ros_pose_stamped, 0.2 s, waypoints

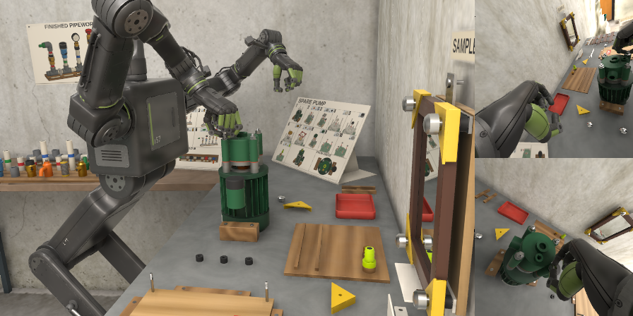R 297 -40 258, 0 1 -100, 100 -5 0, 1, tips 18 35 106, 18 57 109, 7 45 63, -10 42 56, -22 41 51. L 370 297 338, 0 -25 -97, -82 55 -15, 8, tips 18 -30 106, 18 -64 108, 6 -44 74, -10 -40 66, -22 -39 60. Base. Camera 723 -1034 487, -36 90 -25, 93 36 -5
right_pose: {position: {x: 0.2972, y: -0.0395, z: 0.2583}, orientation: {x: -0.724, y: -0.689, z: -0.002, w: 0.003}}
right_gripper: {position: 0.0010}
right_thumb: {thumb_x: 0.0175, thumb_y: 0.0350, thumb_z: 0.1061}
right_index: {index_x: 0.0183, index_y: 0.0569, index_z: 0.1087}
right_middle: {middle_x: 0.0067, middle_y: 0.0451, middle_z: 0.0626}
right_ring: {ring_x: -0.0102, ring_y: 0.0425, ring_z: 0.0560}
right_little: {little_x: -0.0217, little_y: 0.0414, little_z: 0.0514}
left_pose: {position: {x: 0.3702, y: 0.2967, z: 0.3378}, orientation: {x: 0.458, y: -0.880, z: 0.114, w: 0.059}}
left_gripper: {position: 0.0085}
left_thumb: {thumb_x: 0.0178, thumb_y: -0.0303, thumb_z: 0.1063}
left_index: {index_x: 0.0179, index_y: -0.0639, index_z: 0.1079}
left_middle: {middle_x: 0.0060, middle_y: -0.0436, middle_z: 0.0740}
left_ring: {ring_x: -0.0097, ring_y: -0.0401, ring_z: 0.0661}
left_little: {little_x: -0.0216, little_y: -0.0394, little_z: 0.0600}
base: {forward: 0.0000, left: 0.0000, turn_left: 0.000}

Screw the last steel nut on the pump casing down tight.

right_pose: {position: {x: 0.2958, y: -0.0386, z: 0.2586}, orientation: {x: -0.880, y: -0.474, z: -0.002, w: 0.002}}
right_gripper: {position: 0.0000}
right_thumb: {thumb_x: 0.0190, thumb_y: 0.0427, thumb_z: 0.1023}
right_index: {index_x: 0.0201, index_y: 0.0493, index_z: 0.1036}
right_middle: {middle_x: 0.0067, middle_y: 0.0443, middle_z: 0.0632}
right_ring: {ring_x: -0.0104, ring_y: 0.0428, ring_z: 0.0558}
right_little: {little_x: -0.0213, little_y: 0.0413, little_z: 0.0513}
left_pose: {position: {x: 0.3702, y: 0.2974, z: 0.3377}, orientation: {x: 0.458, y: -0.880, z: 0.115, w: 0.059}}
left_gripper: {position: 0.0087}
left_thumb: {thumb_x: 0.0177, thumb_y: -0.0303, thumb_z: 0.1066}
left_index: {index_x: 0.0179, index_y: -0.0637, index_z: 0.1078}
left_middle: {middle_x: 0.0059, middle_y: -0.0437, middle_z: 0.0735}
left_ring: {ring_x: -0.0098, ring_y: -0.0402, ring_z: 0.0658}
left_little: {little_x: -0.0213, little_y: -0.0394, little_z: 0.0595}
